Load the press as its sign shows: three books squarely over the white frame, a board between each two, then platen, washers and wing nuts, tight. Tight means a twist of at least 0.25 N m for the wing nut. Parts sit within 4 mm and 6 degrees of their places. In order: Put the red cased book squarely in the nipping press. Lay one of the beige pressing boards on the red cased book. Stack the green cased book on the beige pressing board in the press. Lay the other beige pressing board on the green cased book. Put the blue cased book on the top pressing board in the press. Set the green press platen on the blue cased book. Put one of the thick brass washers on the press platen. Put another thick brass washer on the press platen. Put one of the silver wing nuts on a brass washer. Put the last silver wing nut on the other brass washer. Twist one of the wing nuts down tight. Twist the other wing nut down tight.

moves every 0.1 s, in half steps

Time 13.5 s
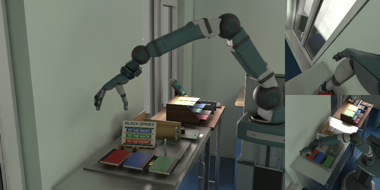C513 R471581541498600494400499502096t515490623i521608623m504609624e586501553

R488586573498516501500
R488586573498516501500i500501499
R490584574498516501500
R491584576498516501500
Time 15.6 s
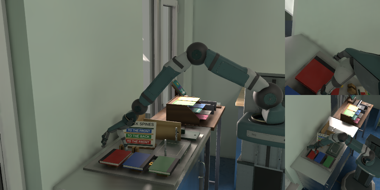C513 R467643588493599490407498537096t515483621i521606624m504611623e560530572

R511552499
R506550499
R504542498
R502530499
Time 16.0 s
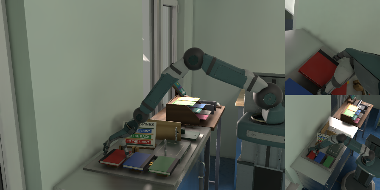C513 R468652588493599490407497537096t515484621i521607624m504611623e557535573

R500516500i501506497
Ri501506497
Ri501507496
Ri500503498
Ri500502499
Ri500501499
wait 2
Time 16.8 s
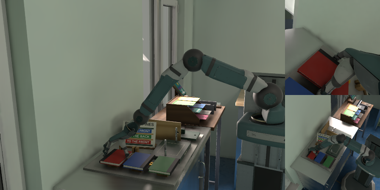C513 R468654588493599490407497537096t515483621i521607624m504611623e556537573

Rt500506503i500494502m500494502
hold
Rt500502501i500499501
Ri500501500m500496501
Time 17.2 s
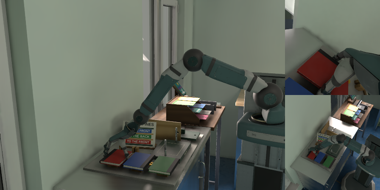C513 R468653588493599490407497537096t515483621i521605625m504605625e557537573

Rm500494500
Ri500501500
Rm500500499
Rt500515504i500493502m500498500
Rt500528506i499484504m500493501
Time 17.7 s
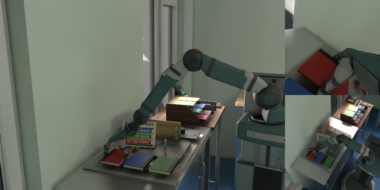C513 R468654588493599490407498537096t515486622i521605624m504603625e557537573

Rt501537505i499478504m500487501
R500490500
R500470500t501533504i499478504
R500442500502498499500m500486501
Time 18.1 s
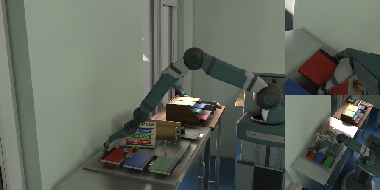C513 R468650588493599490407498537096t515488623i521604625m504603625e557535573

R504418500504492496500t500533504
R508422498510484488500
R512446496513476485500
R513472494515472481500
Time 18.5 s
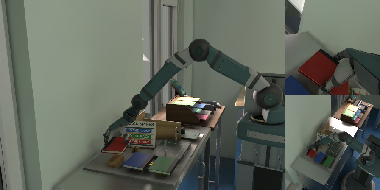C513 R470637588502600497403503525096t515488623i521604625m504603625e562526572

R515486495515470481500
R515492495515470481500
R515494495512470480500
R515492495512468480500
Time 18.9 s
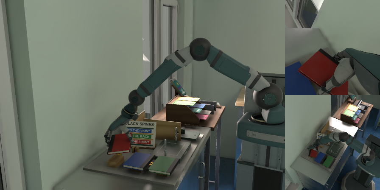C513 R473635587515598509401515504096t515488623i521604625m504603625e563525571

R516494496513468482500
R516492496512468483500
R517494494511468481500
R517494494511466481500
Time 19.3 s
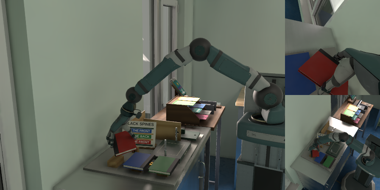C513 R477634587524594522406528483096t515488623i521604625m504603625e563525570

R515494495509466482500
R518494496507466483500
R518492496507466483500t499532504m501486501
R518492496507466483500
